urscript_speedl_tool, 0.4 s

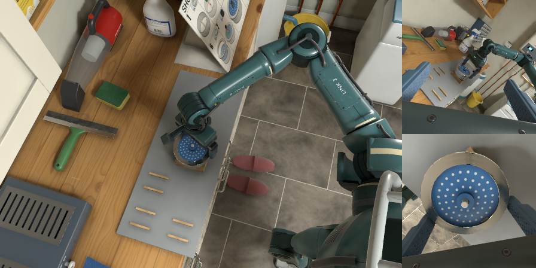R -45 984 415, 1 100 0, -73 0 69, 107. L -91 766 -79, -16 7 98, 89 -42 18, 110. Base. Camera 1064, -3 91 41, 100 4 0

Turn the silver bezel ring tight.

speedl(in_tool([0.008, -0.029, 0.001, 0.01, 0.00, 1.71]), a=5) # right
rq_move(18) # right
speedl(in_tool([0.000, 0.000, 0.000, 0.00, 0.00, 0.00]), a=5) # left
rq_move(0) # left
set_base([0.000, 0.000, 0.000])
